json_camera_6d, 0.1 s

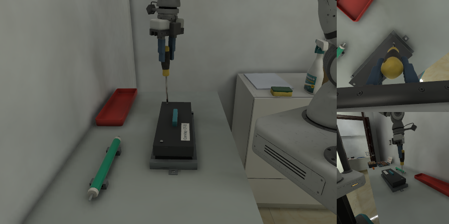R -6 -185 822, -3 90 44, 70 -29 65, 33. Base. Camera 422, -2 -90 -43
{"arm": {"position": [-0.006, -0.185, 0.822], "rotation": [-0.712, -0.326, 0.622, 0.701, -0.293, 0.650], "gripper": 0.033}, "base": [0.000, 0.000, 0.000]}

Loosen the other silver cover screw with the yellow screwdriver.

{"arm": {"position": [-0.006, -0.185, 0.822], "rotation": [-0.692, -0.335, 0.640, 0.721, -0.285, 0.631], "gripper": 0.024}, "base": [0.000, 0.000, 0.001]}
